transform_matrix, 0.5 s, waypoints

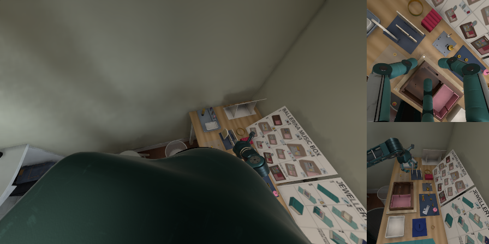R 418 -184 982, 37 -20 -91, -59 -80 -6, 46, tips 0 -32 153, 27 15 152, -27 15 152. Base. Camera 88 29 1688, 43 22 -88, 45 -89 0
matrix: 0.717 -0.590 0.371 0.418 -0.558 -0.805 -0.201 -0.184 0.417 -0.063 -0.907 0.982; gripper: 0.046; thumb: 0.000 -0.032 0.153; index: 0.027 0.015 0.152; middle: -0.027 0.015 0.152
base: 0.000 0.000 0.000

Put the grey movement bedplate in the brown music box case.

matrix: 0.717 -0.590 0.370 0.418 -0.558 -0.805 -0.202 -0.183 0.417 -0.062 -0.907 0.982; thumb: 0.000 -0.032 0.152; index: 0.027 0.016 0.152; middle: -0.027 0.016 0.152
base: 0.000 0.000 -0.181
